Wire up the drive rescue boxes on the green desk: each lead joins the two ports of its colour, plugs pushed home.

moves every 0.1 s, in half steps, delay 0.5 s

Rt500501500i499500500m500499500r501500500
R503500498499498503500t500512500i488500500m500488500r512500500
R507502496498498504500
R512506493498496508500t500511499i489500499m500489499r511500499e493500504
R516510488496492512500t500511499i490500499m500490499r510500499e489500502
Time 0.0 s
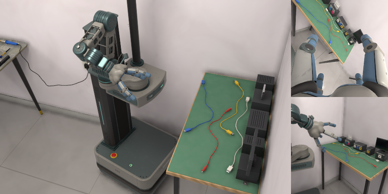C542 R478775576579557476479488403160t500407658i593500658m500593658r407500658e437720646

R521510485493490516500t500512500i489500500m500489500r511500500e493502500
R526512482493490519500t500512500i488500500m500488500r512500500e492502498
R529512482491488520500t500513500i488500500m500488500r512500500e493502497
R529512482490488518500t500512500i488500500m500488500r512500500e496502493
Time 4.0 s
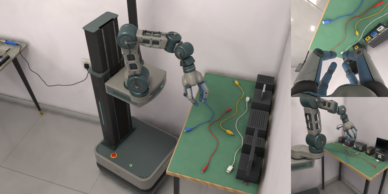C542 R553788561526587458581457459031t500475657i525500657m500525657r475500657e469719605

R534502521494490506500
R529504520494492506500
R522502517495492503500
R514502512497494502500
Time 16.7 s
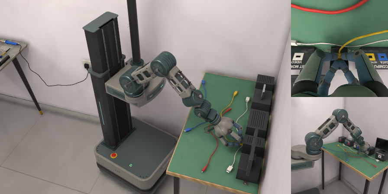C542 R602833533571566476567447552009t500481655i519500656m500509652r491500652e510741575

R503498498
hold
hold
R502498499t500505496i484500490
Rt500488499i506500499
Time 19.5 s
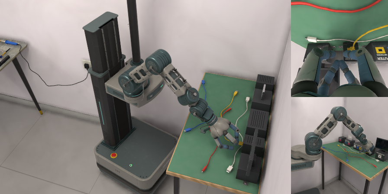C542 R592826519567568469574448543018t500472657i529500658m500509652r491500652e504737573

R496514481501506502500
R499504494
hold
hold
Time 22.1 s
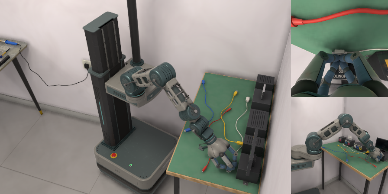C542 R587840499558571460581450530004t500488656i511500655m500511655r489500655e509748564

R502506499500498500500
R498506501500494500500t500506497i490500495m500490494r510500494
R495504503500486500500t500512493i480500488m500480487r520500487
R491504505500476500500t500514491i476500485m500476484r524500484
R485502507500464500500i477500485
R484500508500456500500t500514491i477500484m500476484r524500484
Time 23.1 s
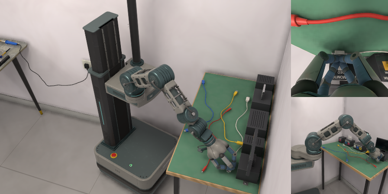C542 R586840500563571468576450541001t500490654i509500655m500510655r491500654e504750560

R485500509502454499500
R485500507502464499500t500514491
R491500505500478500500i477500484r524500484
R497500502500490500500m500476484
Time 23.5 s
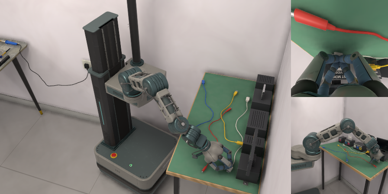C542 R582840503570571492558450564000t500490654i509500654m500510655r491500654e498758551

hold
R500500500t500509495i484500490m500483490r517500490
Rt500503498i493500495m500492495r508500495
R503500501500502500500t500497501i502500500m500501500r499500500
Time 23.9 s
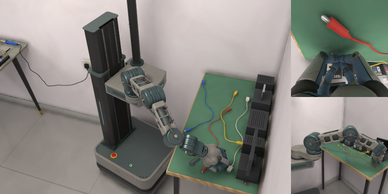C542 R579840505570571511538450578000t500490654i509500654m500510655r491500654e497767545

R505496497500512500500t500497501i502500500m500501500r499500500
R510494497500522500500
R515492493500538500500
R518494491500550500500t500508496i487500493m500486492r514500492e502440546
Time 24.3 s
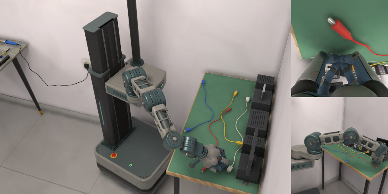C542 R579840505569571515535450579001t500490655i510500655m500510655r490500655e497769544

R520494490498558501500t500517490i474500483m500473482r527500482
R519498489498560501500t500519487i471500479m500471478r529500478
R522502489498558501500t500512493i481500487m500480486r520500486
R520504490500554500500t500505497i490500494m500488493r511500493
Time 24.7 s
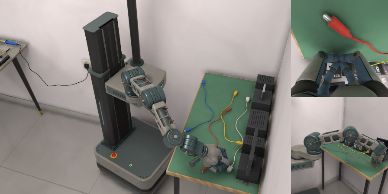C542 R581840504570571507543450575007t500487656i513500655m500512656r488500656e497762548

R516504492500542500500t500499500i499500499m500497498r502500498
R511506496498528501500t500496502i504500502m500503501r497500501
R505506497498514501500i503500501
R502508499t500502499i496500497m500495497r505500497
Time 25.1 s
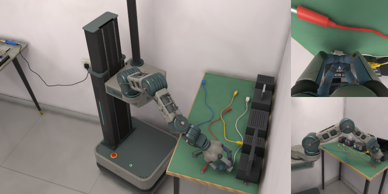C542 R585839501567571478570450551001t500490654i509500654m500510654r491500654e502751558

Rt500512493i481500487m500480487r519500487
Rt500519487i470500477m500468476r531500476
Rt500519488i471500478r530500477
Rm500470478
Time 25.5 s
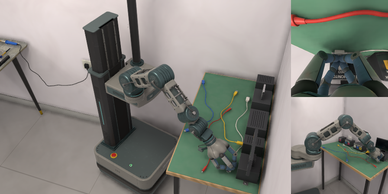C542 R587840499559570461581450531006t500487655i512500655m500513655r488500655e508749563

Ri472500479m500470477r529500478
Ri471500479
Rr530500478
hold
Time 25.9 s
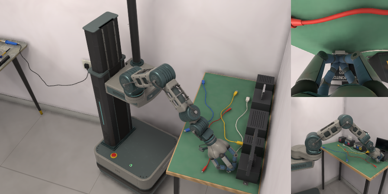C542 R587841499559570460581450531000t500490653i509500653m500510654r491500653e508749563

Rt500516490i474500481m500473480r527500480
R501504502t500510494i482500488m500480487r519500487
R497504502500492500500t500505498i490500494m500488493r511500493
R493504504500482500500t500499501i499500499m500497498r502500499
R487506506503470501500t500495502i504500502m500502501r497500501
R484506508503460501500t500500501i497500499m500495498r504500498
R479508508501454502500t500510494i482500489m500480488r519500488
R478508511500452500500t500519488i470500478m500468476r532500477
R480506510502450499500t500519487i470500477m500469475r531500476
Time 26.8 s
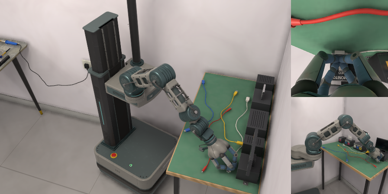C542 R587840499560570462580450534002t500490654i510500654m500510654r490500654e507750562

R480506510503450501500t500518488m500469476
R482504509500454500500i471500478r530500477
R484500508500458500500
R487498506502468499500t500519488i470500478r531500477
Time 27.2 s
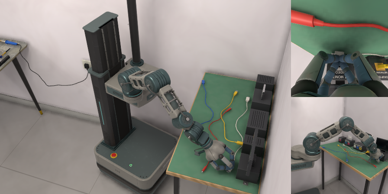C542 R585841501568571481567451555001t500490654i510500654m500510655r490500654e500754555

R492502502502478499500
R497500502499488498500
Rt500519488
Rt500514492i477500484m500475483r524500483
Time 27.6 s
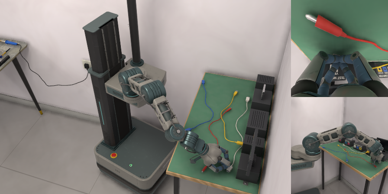C542 R581841504570571504545450574000t500491653i509500653m500509654r491500654e497765547

Rt500508495i485500490m500483489r516500489
Rt500502499i494500496m500492496r508500496
Rt500496502i503500501m500501500r499500501
Rt500496502i503500501m500502500r498500501
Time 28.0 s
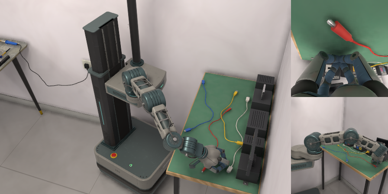C542 R579841505569571514535450579000t500490654i509500654m500510654r491500654e497770544

hold
hold
Rt500509495i487500492m500486492r514500491
Rt500518489i474500482m500473482r526500481
Rt500521486i469500477m500468476r531500476
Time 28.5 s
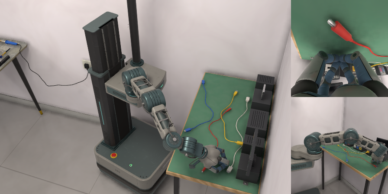C542 R579841505569571514534450580006t500487655i512500655m500512656r489500656e497770544

Rt500514491i478500484m500476483r523500483
Rt500508495i486500491m500485490r514500490
Rt500502499i495500497m500493496r506500496
Rt500496502i504500502m500502501r497500501
Rt500496502i504500502m500503501r496500502
hold
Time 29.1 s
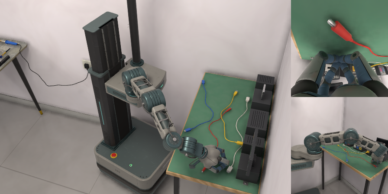C542 R579841505569571514534450580002t500489654i509500653m500510654r491500654e497770544

Rt500504498i496500497m500495497r505500497
Rt500514492i481500488m500480487r520500487
Rt500522486i470500477m500469476r531500476
Rt500517489i474500481m500473480r526500480
Rt500511494i483500489m500482488r518500488
Rt500505498i491500495m500490495r509500495
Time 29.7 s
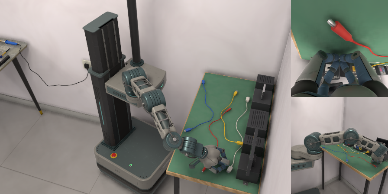C542 R579841505569571514534450580008t500486656i512500655m500513655r488500655e497770544

Rt500499501i501500500m500499500r501500500
Rt500496502i505500502m500504502r495500502
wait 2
Rt500508496i488500494m500487493r513500493
Rt500518489i474500483m500473482r527500482
Rt500521486i470500477m500469476r531500476
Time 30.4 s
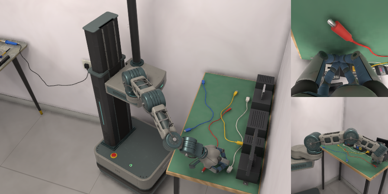C542 R579841505569571514534450580007t500487655i512500654m500513655r489500654e497770544

Rt500514491i478500485m500477484r522500484
Rt500507496i487500492m500486491r514500491
Rt500501499i496500497m500494496r505500497
Rt500496502i504500502m500503502r496500502
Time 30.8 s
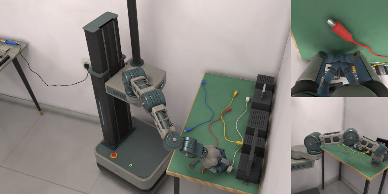C542 R579841505569571514534450580003t500489654i510500653m500511654r490500654e497770544

Rt500496502i505500502m500504502r496500502
hold
Rt500503499i495500498m500495497r504500498
Rt500514492i480500488m500480487r519500487
Rt500522486i469500477m500468476r531500476
Rt500517489i474500481m500473481r526500481
Rt500510494i483500489m500482488r517500489
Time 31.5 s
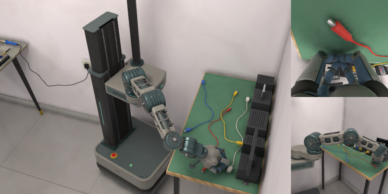C542 R579841505569571514534450580008t500486655i513500654m500513655r488500655e497770544

Rt500504498i491500495m500490494r509500495
Rt500499501i499500500m500499500r501500500
Rt500495502i505500502m500504502r495500502
Rr496500502
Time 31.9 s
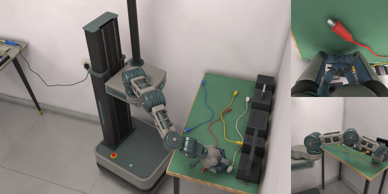C542 R579841505569571514534450580003t500489654i509500653m500511653r491500653e497770544

Rt500498501i503500501
Rt500509496i488500493m500487493r513500493
R500496500500506500500t500519489i474500482m500473482r526500482
R500490500500516500500t500521486i470500477m500469476r531500476
R501480497500530500500t500513492i479500486m500478485r521500485
R500470496500544500500t500507496i488500493m500487492r513500492
R499466494500554500500t500501500i497500499m500495498r504500498
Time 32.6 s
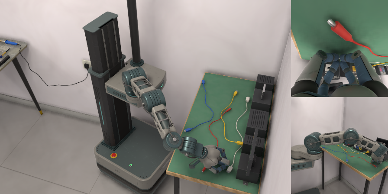C542 R579841505569571514534450580010t500485656i513500655m500514655r487500655e497770544

R497466495500558500500t500495503i505500503m500504502r495500503
R499472494500560500500t500496502i505500502
R500480493500560500500r497500501e518448561
R500486493500562500500t500505497i494500496m500493496r507500496e528464558
